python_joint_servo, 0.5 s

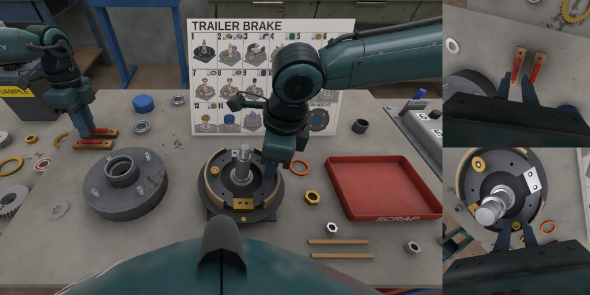R joints 108 33 -109 119 99 -75 7, 370 -100 96, 0 -1 -100, 97 -26 0, 25. L joints 105 43 -124 68 -66 83 107, 521 353 61, -20 -1 -98, 98 -1 -19, 23. Torso joints 366. Base. Camera 108 0 452, 66 0 -75, 0 -100 0
right.servo_j([1.886, 0.581, -1.906, 2.071, 1.730, -1.317, 0.117])
right.gripper.move(0.025)
left.servo_j([1.826, 0.755, -2.168, 1.189, -1.156, 1.445, 1.875])
left.gripper.move(0.023)
torso.move(0.366)
base.move(0.000, 0.000, 0.000)

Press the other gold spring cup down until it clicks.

right.servo_j([1.896, 0.584, -1.894, 2.071, 1.746, -1.329, 0.113])
right.gripper.move(0.009)
